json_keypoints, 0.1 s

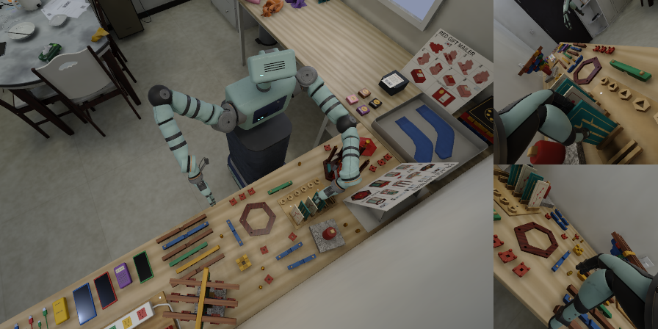R 315 -460 954, 0 0 -100, 100 0 0, 81, tips 13 -10 103, 18 89 104, 3 90 105. L 592 -12 910, 0 0 -100, 0 100 0, 20, tips 13 -23 104, 18 -55 105, 3 -56 105. Base. Camera 765 -464 2052, -40 19 -90, 51 86 -4
{"right": {"points": [315.1, -460.6, 1073.9, 264.4, -460.4, 954.1, 365.0, -460.3, 953.8], "thumb": [12.6, -10.3, 103.3], "index": [17.8, 89.0, 104.3], "middle": [3.4, 89.6, 105.3]}, "left": {"points": [592.2, -12.3, 1029.6, 592.1, 7.7, 909.6, 591.9, -32.1, 909.6], "thumb": [12.8, -23.1, 104.5], "index": [17.6, -55.2, 104.9], "middle": [3.4, -55.8, 105.3]}, "base": [0.0, 0.0, 0.000]}

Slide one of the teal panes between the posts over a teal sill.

{"right": {"points": [315.2, -460.4, 1074.0, 264.4, -460.2, 954.2, 365.0, -460.1, 953.8]}, "left": {"points": [592.4, -12.2, 1029.3, 592.2, 3.8, 909.3, 592.0, -28.0, 909.3], "thumb": [12.8, -28.1, 104.5], "index": [17.6, -51.2, 104.9], "middle": [3.4, -50.8, 105.3]}, "base": [-0.1, 0.1, 0.000]}
